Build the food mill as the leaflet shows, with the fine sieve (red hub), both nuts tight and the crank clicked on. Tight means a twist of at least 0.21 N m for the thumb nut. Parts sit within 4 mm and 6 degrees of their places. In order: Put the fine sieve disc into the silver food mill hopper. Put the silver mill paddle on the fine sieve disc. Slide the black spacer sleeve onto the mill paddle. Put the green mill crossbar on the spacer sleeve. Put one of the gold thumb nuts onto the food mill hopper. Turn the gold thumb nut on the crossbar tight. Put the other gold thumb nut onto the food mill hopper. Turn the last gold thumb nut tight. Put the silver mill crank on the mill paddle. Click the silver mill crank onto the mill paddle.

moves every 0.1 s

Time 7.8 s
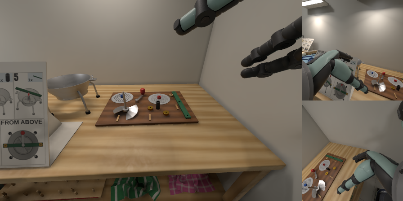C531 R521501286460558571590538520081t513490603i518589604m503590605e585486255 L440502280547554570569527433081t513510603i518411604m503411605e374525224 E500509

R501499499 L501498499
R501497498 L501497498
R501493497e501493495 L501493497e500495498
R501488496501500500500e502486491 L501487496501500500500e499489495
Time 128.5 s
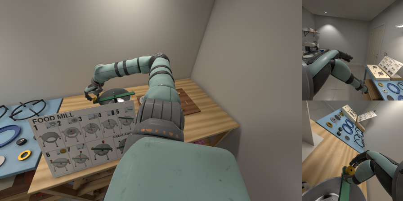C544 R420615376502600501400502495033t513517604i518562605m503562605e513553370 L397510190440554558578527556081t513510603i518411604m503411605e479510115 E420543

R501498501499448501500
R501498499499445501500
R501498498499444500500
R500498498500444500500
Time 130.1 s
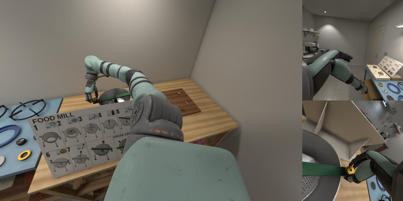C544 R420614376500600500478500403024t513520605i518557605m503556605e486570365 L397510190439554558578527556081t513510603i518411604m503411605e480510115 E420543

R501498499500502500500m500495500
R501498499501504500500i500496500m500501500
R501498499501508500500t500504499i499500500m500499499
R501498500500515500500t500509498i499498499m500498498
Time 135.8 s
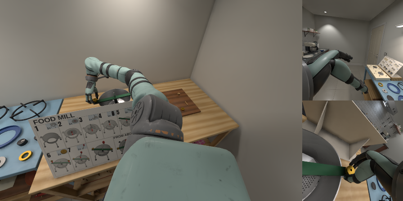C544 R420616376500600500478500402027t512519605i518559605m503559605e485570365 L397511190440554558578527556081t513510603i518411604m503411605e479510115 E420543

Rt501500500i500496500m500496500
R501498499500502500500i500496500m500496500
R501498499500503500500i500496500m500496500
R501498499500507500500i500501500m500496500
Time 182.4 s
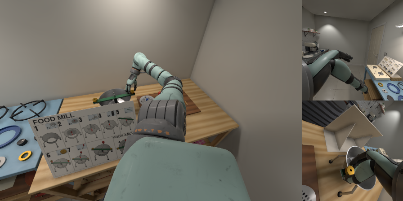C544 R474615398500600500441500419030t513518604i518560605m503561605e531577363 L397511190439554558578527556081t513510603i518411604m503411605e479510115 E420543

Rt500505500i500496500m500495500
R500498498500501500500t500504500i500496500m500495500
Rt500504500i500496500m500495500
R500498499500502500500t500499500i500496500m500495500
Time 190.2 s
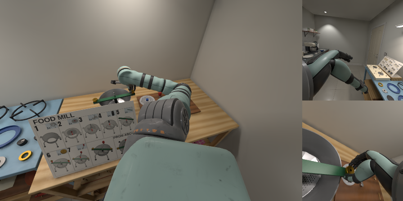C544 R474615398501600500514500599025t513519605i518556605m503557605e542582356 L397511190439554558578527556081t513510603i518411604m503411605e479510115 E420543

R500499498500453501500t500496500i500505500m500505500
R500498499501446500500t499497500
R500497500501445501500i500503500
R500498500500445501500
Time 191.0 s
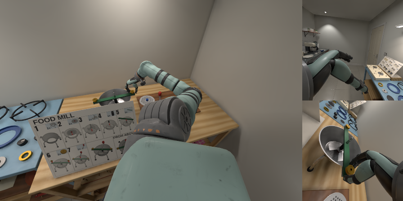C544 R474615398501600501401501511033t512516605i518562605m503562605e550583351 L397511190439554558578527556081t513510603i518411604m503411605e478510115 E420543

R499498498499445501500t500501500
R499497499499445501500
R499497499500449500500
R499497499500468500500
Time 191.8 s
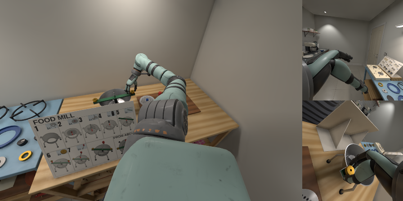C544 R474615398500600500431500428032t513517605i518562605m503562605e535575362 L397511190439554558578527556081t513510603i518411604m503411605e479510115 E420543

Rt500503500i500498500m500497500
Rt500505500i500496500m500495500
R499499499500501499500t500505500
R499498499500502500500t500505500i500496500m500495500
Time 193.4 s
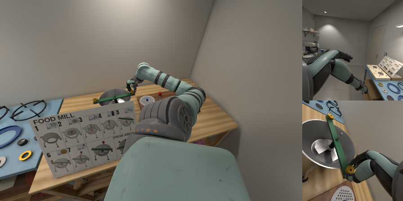C544 R474615398501600499425501566021t512522604i518556605m503555605e555581349 L397511190439554558578527556081t513510603i518411604m503411605e479510115 E420543

R500498500500554500500
R500499499501555500500e478495517
R499499500500555499500
R500498500500551499500
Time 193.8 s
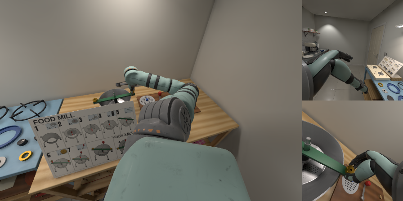C544 R473615398499600499498501600021t513522604i518556605m503555605e547579356 L397511190439554558578527556081t513510603i518411604m503411605e479510115 E420543

R500498500501532499500
R500498500
R501498500500502499500
hold
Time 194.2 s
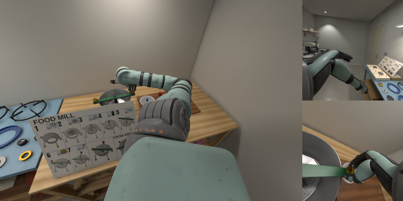C544 R474615398499600500526500597021t512522604i518555605m503555605e541576360 L397511190439554558578527556081t513510603i518411604m503411605e479510115 E420543

Rt501507499i500497500m501497500
Rt500505499i500498500m501498500
Rt500502500i500499500m500499500
R500498499500498499500t500500499i500500499m499500500
R500498499500492499500t500499500i500501500m499501500
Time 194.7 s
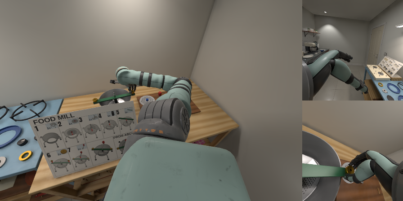C544 R474615398500600500525500597023t512520605i518556605m503555606e541576360 L397511190439554558578527556081t513510603i518411604m503411605e479510115 E420543

R500499499500484500500t500499500i500502500m500502500
R500499499499468501500t500498500i500503500m500503499
R500498499500453500500t500497500i500503500m500504500
R501498499501446500500m500504500
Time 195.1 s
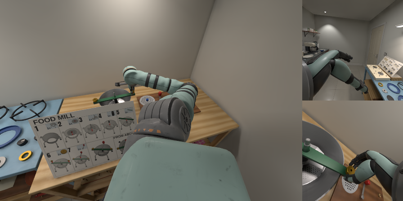C544 R473615398501600499479501598028t512518604i518559605m503558605e549580354 L397511190440554558578527556081t513510603i518411604m503411605e479510115 E420543

R501498499501445501500i500502500m500503500
R501498500500445501500e514501489
R500498500500445501500i500502500
R499499500500445501500m501501500e493501505
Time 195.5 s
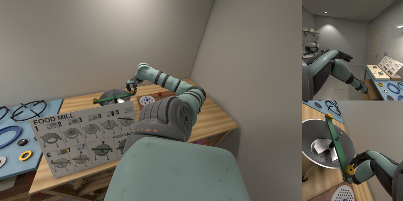C544 R473615398502600500413501550032t512516604i518561605m503561605e555580349 L397511190439554558578527556081t513510603i518411604m503411605e478510115 E420543

R499499499500445501500
R499498499499445501500
R499498499499445501500e468492523
R499498498499445500500
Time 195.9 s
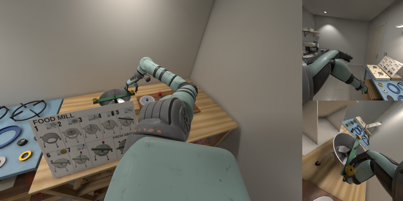C544 R474615398500600500405500470033t512516604i518562605m504562605e545579356 L397511190439554558578527556081t513510603i518411604m503411605e478510115 E420543

R500497499500448500500
R500496500500468500500
R500497499500489499500
R500498498500498499500
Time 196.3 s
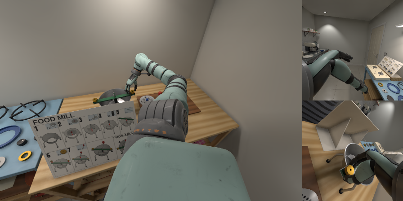C544 R474615398500600500431500428033t512516604i518562605m504562605e536574362 L397511190440555558578527556081t513510603i518411604m503411605e479510114 E420543

hold
Rt500503500i500499500m500497500
Rt500505500i500497500m500495500
Rt500505500
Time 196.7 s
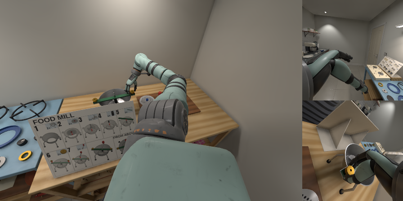C544 R474615398500600500431500428029t512519604i518561605m504559605e535574363 L397511190439554558578527556081t513510603i518411604m503411605e478510115 E420543

R500498499500501500500t500505500i500496500m500495500
Rt500499500m500495500
R500498498500502500500t500499500i500497501m500495500
R500498498500503500500i500497501m499500500
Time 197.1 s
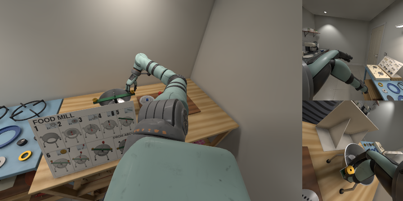C544 R474615397500600500429500429024t512519605i518557605m504555606e536574362 L397511190439554558578527556081t513510603i518411604m503411605e479510115 E420543

R500498499500507500500i500496500
R500498500500514500500i500494500
R500499499500531500500t501503499i499497499m500498499
R501499499500547500500t501508498i499495498m501497499e533515479
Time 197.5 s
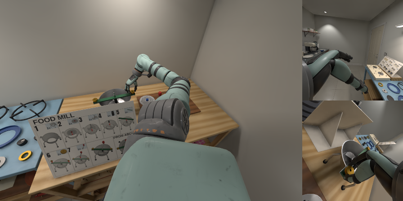C544 R474615397501600500413501450023t512519605i518554606m503555605e541576359 L397511190439554558578527556081t513510603i518411604m503411605e479510115 E420543

R501498500500553500500t501512498i499494498m501496499
R501498500501555500500t501511498i499492498m500495499e531506478
R501498500501555501500
R501498500500554501500i499491497m500494498e519495488
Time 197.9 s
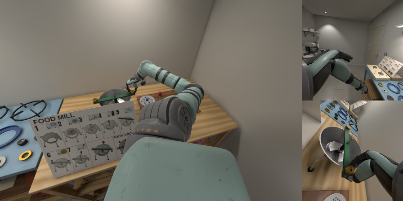C544 R474615398502600500402502520020t513523604i518555606m503556606e554579351 L397511190439554558578527556081t513510603i518411604m503411605e479510115 E420543

R501499499500554501500t500508498
R501499499500555500500e498497503
R501498499500555500500
R501498499501555500500
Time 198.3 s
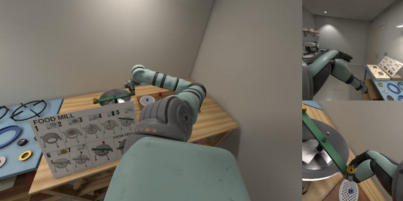C544 R474615397500600499457501590020t513523604i518555605m503555606e554577352 L397511190439555558578527556081t513510603i518411604m503411605e479510115 E420543

R501499498500555499500
R501499498500552499500
R502498498501532499500
R502497498501511499500
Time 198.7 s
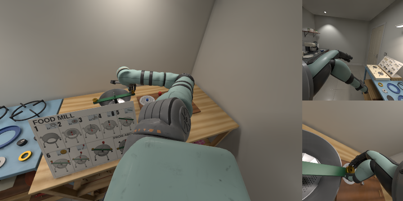C544 R474615398499600500524500597020t513522604i518555605m503555606e543571360 L397511190439555558578527556081t513510603i518411604m503411605e479510114 E420543

R502498497500502499500
hold
hold
Rt499506498i500493498m500495498
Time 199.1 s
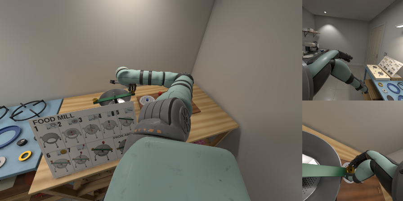C544 R474615397499600500526500597020t513522604i518555605m503555606e542570361 L397511190439555558578527556081t513510603i518411604m503411605e479510114 E420543

R501498498500498499500t499502500i500498500m500498500
R501498498500493499500t500499500i500501500m500501500
R501498498500485500500t500499500i500501500m500502500
R501498498499469500500t500498500i500502500m500502500
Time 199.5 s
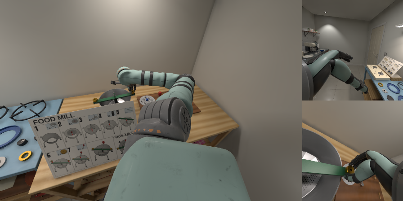C544 R474615398500600500514500599023t513521604i518557606m503557606e544572359 L397511190439554558578527556081t513510603i518411604m503411605e479510115 E420543

R501498499500455500500t500498500i500502500m500502500
R501498499501449500500t500496500i499505500m500506500
R501498500501448500500i499504499m501505499
R501499500501447501500t499498500m501503499
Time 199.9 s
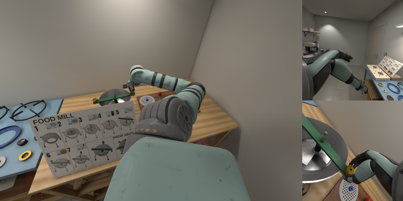C544 R474615397501600500445501584031t513518604i518561606m503562606e555577351 L397511190439554558578527556081t513510603i518411604m503411605e478510115 E420543

R500499501500447501500e506501495
R500498501500448500500
R499498501500448501500i500499500e486503509
R499499500499448501500
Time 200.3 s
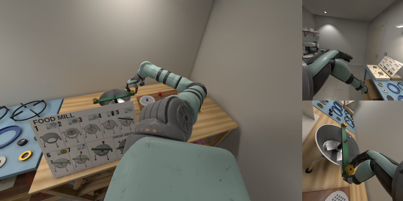C544 R474615398501600500402501519033t513517604i517562605m504562605e554577351 L397511190439554558578527556081t513510603i518411604m503411605e478510115 E420543

R499499500499447500500
R498498500500447500500
R498497499500450500500
R498497498500462500500
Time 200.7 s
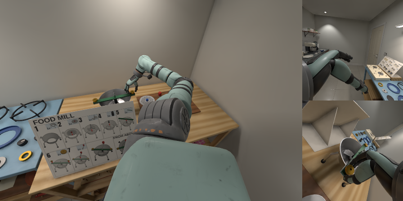C544 R474616398500600500412500453032t512517604i517561605m504562605e540575360 L397511190439554558578527556081t513510603i518411604m503411605e478510115 E420543

R499497497500476500500
R500498497500488499500
hold
hold
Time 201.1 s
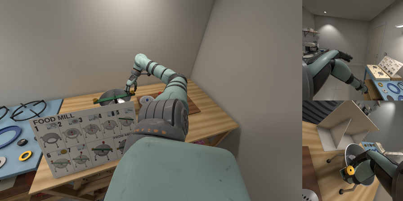C544 R474616397500600500431500427032t512517604i517561605m504562605e536573363 L397511190439554558578527556081t513510603i518411604m503411605e479510115 E420543

hold
Rt500503500i500498500m500498500
R500498499500501500500t500505500i500496500m500496500
Rm500496500
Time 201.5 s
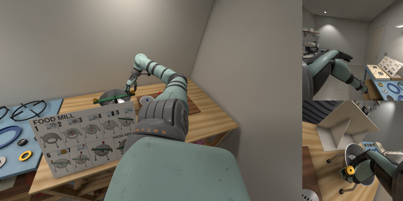C544 R474616397500600500430500428027t512519604i517559605m504560605e536573363 L397511190439554558578527556081t513510603i518411604m503411605e479510115 E420543

R500498499500501500500t500499500i500496500m500496500
R499498499500502500500i500496500m500496500
R499498499500503500500m500496500
R500498499500507500500i500496500m500496500
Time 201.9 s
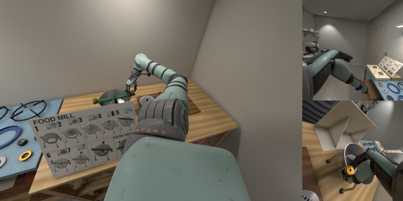C544 R474616397501600500428500431025t512518604i517555605m504555605e536573362 L397511190439554558578527556081t513510603i518411604m503411605e479510115 E420543

R500498499500514500500i500501500m500496500
R500499499500531500500m500496500e523513486
R501499500500546500500t501504500i500498500m499500500
R501498500500553500500t501508499i500495499m500499499
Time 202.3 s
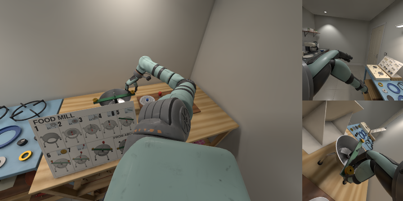C544 R474616397502600499403501477023t513519604i517556605m503554606e545576357 L397511190440554558578527556081t513510603i518411604m503411605e479510115 E420543

R501498500501555500500t501512498i500492498m500497498
R501498500501555501500e527496483
R500498499501555501500t502510498i500491498m500496499
R500498499500555501500e508494496
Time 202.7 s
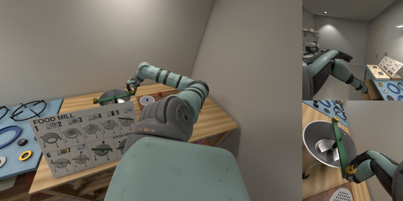C544 R474616398501600499418502557020t512522604i518555605m503554605e556574351 L397511190439554558578527556081t513510603i518411604m503411605e478510115 E420543

R500498499500555501500
R500499499500555500500
R500499499501555500500
R499499499501555499500
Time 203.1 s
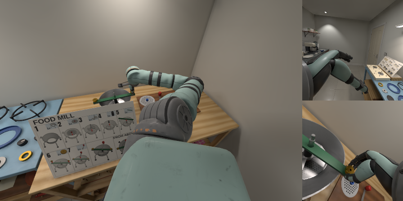C544 R474616398499600499487501599020t512522604i519555606m503553605e551572355 L397511190439554558578527556081t513510603i518411604m503411605e478510115 E420543

R499498499500552499500
R500498500501532499500
R500498500501511499500
R500498499t504511498
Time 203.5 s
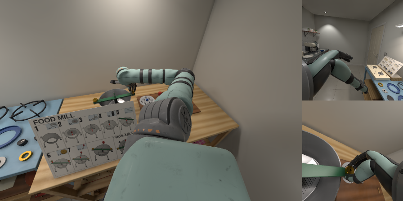C544 R474616398500600500526500597020t511521604i519554606m503553605e542566362 L397511190439554558578527556081t513510603i518411604m503411605e479510115 E420543

hold
Rt503508498i499494498m500498499
Rt501503500i500498500m500499500
R499498499500498499500t499499500i500501500m500501500
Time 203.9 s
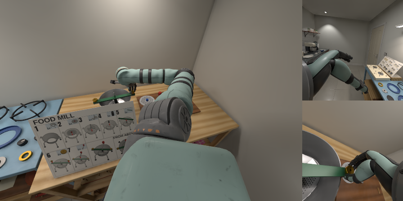C544 R474616398500600500525500597021t512520605i519555606m503553605e541566362 L397511190439554558578527556081t513510603i518411604m503411605e478510115 E420543

R499498499500493500500t499499500i500501500m500501500
R499499499500486500500t500498500i500501500m500502500
R499499499500471500500t500497500i500502500m500503500
R500498498500457500500t500495500i500507500m500508500
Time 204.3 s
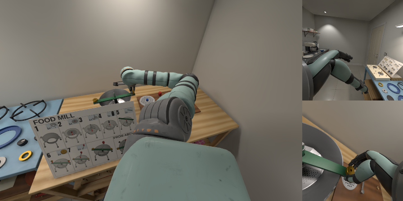C544 R473616398501600499501501600025t511518605i519557606m503556606e547570359 L397511190439554558578527556081t513510603i518411604m503411605e479510115 E420543

R501498499500451501500t501497499i500506499m501508499
R500498499500450501500t501499500m500505500
R500498499501450501500t501501500i499501500m500501500
R500498499501450501500e510502492
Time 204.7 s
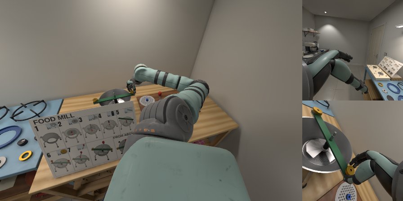C544 R473616398501600500425501567034t512516604i518563605m503563605e556573351 L397511190439554558578527556081t513510603i518411604m503411605e478510115 E420543

R500499500500451501500
R499499500499451501500e490505506
R499498500499450501500
R499498499500449501500
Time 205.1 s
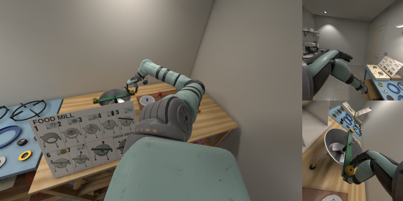C544 R474615398500600500400500497033t512517604i518562606m503562605e553575353 L397511190439554558578527556081t513510603i518411604m503411605e478510115 E420543

R499498499500450500500
R499498498499450500500
R499498498499449499500
R500497499500453499500
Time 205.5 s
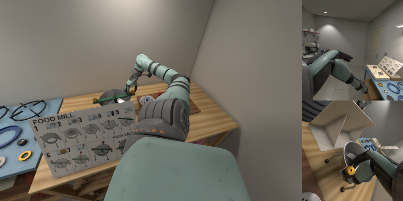C544 R474616397500600500429500429033t512517604i518562606m503562605e539572362 L397511190439554558578527556081t513510603i518411604m503411605e479510115 E420543

R500496500500471500500
hold
R501498498500498499500
hold
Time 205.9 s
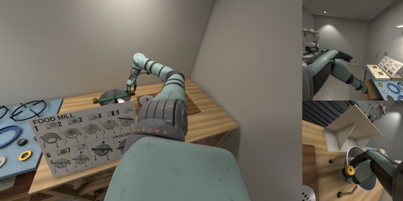C544 R474615397500600500443500418033t512517604i518562606m503562605e532570364 L397511190439554558578527556081t513510603i518411604m503411605e479510115 E420543

Rt500503500i500496500m500497500
R500498499500501500500t500505500i500494500m500495500
Rt500505500i500494500m500495500
R500498499500501500500t500505500i500493500m500495500
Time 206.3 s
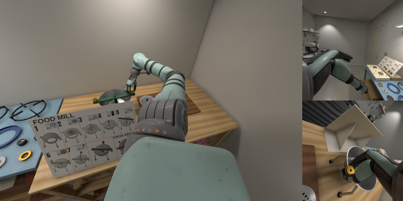C544 R474615397500600500442500419024t512520605i518557606m503557605e533570364 L397511190439554558578527556081t513510603i518411604m503411605e479510115 E420543

R500498499t500499500i500493500m500495500
R500498499500502500500i500498499m500495500
R500499499500503500500t500503500i500496499m500499500
R500499500500507500500t501508498i500494498
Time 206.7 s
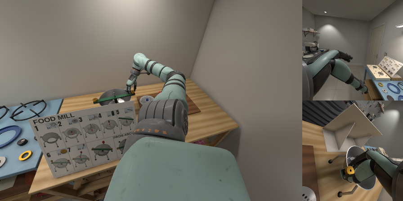C544 R474615397500600500438500421023t512520605i518555606m503555606e533570364 L397511190439554558578527556081t513510603i518411604m503411605e479510115 E420543

R500498500500514500500t501512498i500491498m500498499
R500499500500531499500t501512497
R500499500500547499500e535513481
R501498500500553500500i499491497m501497498
